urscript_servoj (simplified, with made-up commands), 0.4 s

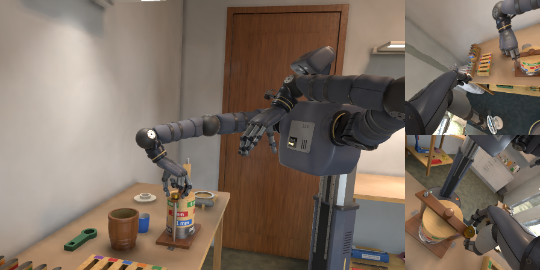R joints 85 5 -95 29 123 -106 -125, 576 -85 191, 0 1 -100, -88 48 1, 38, tips 15 20 124, 24 73 125, 6 73 125, -10 40 66, -21 39 59. L joints 116 50 -88 135 81 -91 85, 401 145 382, 0 0 -100, -100 0 0, 96, tips 15 12 123, 21 -106 124, 4 -106 125, -13 -107 122, -28 -104 102. Torso joints 745. Base. Camera 914 846 528, -42 -90 -12, -91 42 4
right: servoj([1.4812, 0.0838, -1.6602, 0.5022, 2.1504, -1.8435, -2.1815])
right: rq_move(154)
right: set_thumb([0.015, 0.020, 0.124])
right: set_index([0.024, 0.073, 0.125])
right: set_middle([0.006, 0.073, 0.125])
right: set_ring([-0.010, 0.040, 0.066])
right: set_little([-0.021, 0.039, 0.059])
left: servoj([2.0191, 0.8754, -1.5322, 2.3623, 1.4118, -1.5830, 1.4848])
left: rq_move(0)
left: set_thumb([0.015, 0.012, 0.123])
left: set_index([0.021, -0.106, 0.124])
left: set_middle([0.004, -0.106, 0.125])
left: set_ring([-0.013, -0.107, 0.122])
left: set_little([-0.028, -0.104, 0.102])
set_torso([0.745])
set_base([0.000, 0.000, 0.0000])

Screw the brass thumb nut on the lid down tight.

right: servoj([1.4829, 0.0876, -1.6638, 0.5137, 2.1437, -1.8383, -2.1759])
right: set_thumb([0.015, 0.019, 0.124])
right: set_index([0.024, 0.074, 0.125])
right: set_little([-0.021, 0.039, 0.058])
set_base([0.000, 0.000, -0.0004])
